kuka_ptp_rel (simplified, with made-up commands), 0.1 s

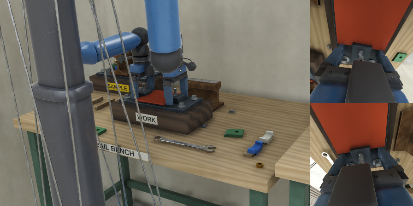R joints -30 3 91 -1 -95 -60, 404 -32 99, 0 -3 -100, 100 0 0, 94. L joints -16 -3 98 -1 -96 -74, 402 127 100, -1 3 -100, -100 0 1, 94. Torso joints 812. Base. Camera -892 -899 631, 75 57 -33, 58 -81 -8

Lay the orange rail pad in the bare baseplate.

R: PTP_REL {A1 -0.03, A2 0.00, A3 -0.26, A4 0.00, A5 0.27, A6 0.03}
L: PTP_REL {A1 0.01, A2 0.00, A3 -0.23, A4 0.00, A5 0.23, A6 -0.01}
